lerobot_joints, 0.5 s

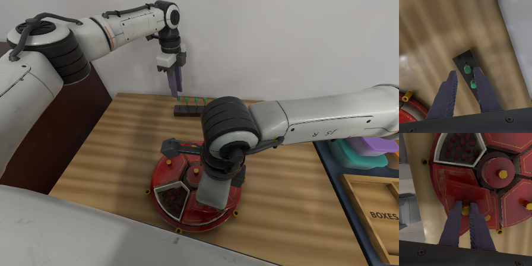R joints 91 9 -92 121 -90 89 24, 269 13 871, 0 -1 -100, 100 -6 0, 14. L joints 93 21 -96 43 96 -88 -75, 633 241 885, 0 0 -100, 99 -13 0, 30. Torso joints 311. Base. Head 14 52. Camera 143 19 1273, 60 15 -78, 25 -97 0
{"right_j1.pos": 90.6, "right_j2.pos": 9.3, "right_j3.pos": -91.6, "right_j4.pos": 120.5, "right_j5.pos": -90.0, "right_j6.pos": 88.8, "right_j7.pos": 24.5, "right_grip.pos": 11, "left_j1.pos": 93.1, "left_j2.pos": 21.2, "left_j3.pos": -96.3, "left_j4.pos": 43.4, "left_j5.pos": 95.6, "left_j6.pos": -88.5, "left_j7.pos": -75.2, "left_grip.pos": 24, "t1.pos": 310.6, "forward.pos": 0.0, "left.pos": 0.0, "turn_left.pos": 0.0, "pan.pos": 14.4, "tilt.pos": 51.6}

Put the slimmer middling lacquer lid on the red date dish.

{"right_j1.pos": 89.6, "right_j2.pos": -8.8, "right_j3.pos": -92.2, "right_j4.pos": 104.6, "right_j5.pos": -91.1, "right_j6.pos": 88.3, "right_j7.pos": 68.3, "right_grip.pos": 6, "left_j1.pos": 93.1, "left_j2.pos": 21.2, "left_j3.pos": -96.3, "left_j4.pos": 43.4, "left_j5.pos": 95.6, "left_j6.pos": -88.4, "left_j7.pos": -75.2, "left_grip.pos": 24, "t1.pos": 311.1, "forward.pos": 0.0, "left.pos": 0.0, "turn_left.pos": 0.0, "pan.pos": 14.4, "tilt.pos": 51.5}
